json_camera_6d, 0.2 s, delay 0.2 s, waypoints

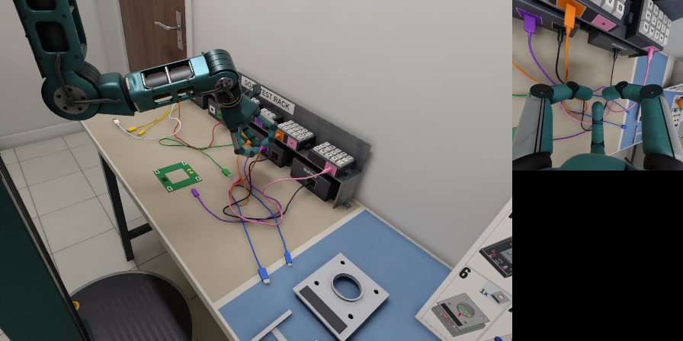R 13 -56 788, 48 73 49, 35 36 -87, 17, tips 0 -17 136, 14 8 136, -15 8 136. Base. Camera 554, 9 -79 -60
{"arm": {"position": [0.013, -0.056, 0.788], "rotation": [0.804, -0.589, 0.083, 0.350, 0.357, -0.866], "gripper": 0.017, "thumb": [0.000, -0.017, 0.136], "index": [0.014, 0.008, 0.136], "middle": [-0.015, 0.008, 0.136]}, "base": [0.000, 0.000, 0.000]}

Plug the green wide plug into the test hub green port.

{"arm": {"position": [-0.030, -0.075, 0.809], "rotation": [0.900, -0.426, -0.091, 0.090, 0.387, -0.918], "gripper": 0.018, "thumb": [0.000, -0.017, 0.136], "index": [0.014, 0.008, 0.136], "middle": [-0.014, 0.008, 0.136]}, "base": [0.000, 0.000, 0.001]}
